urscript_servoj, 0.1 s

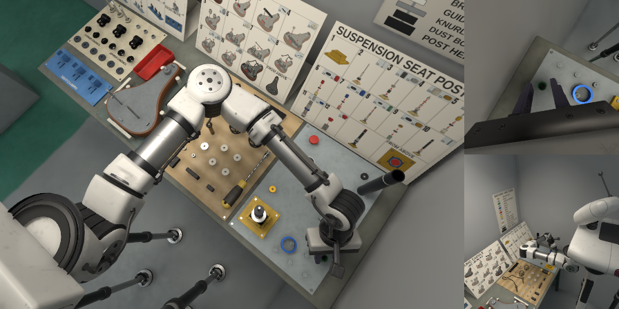R joints -8 87 102 109 -103 -59 -134, 484 -407 66, -36 -31 -88, -64 77 -1, 35. Torso joints 663. Base. Camera 423 -232 790, 19 26 -95, 60 -80 -9
servoj([-0.1386, 1.5214, 1.7730, 1.8967, -1.8005, -1.0250, -2.3453])
rq_move(175)
set_torso([0.663])
set_base([0.000, 0.000, 0.0000])

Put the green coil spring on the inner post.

servoj([-0.1275, 1.5159, 1.7774, 1.8874, -1.7932, -1.0191, -2.3477])
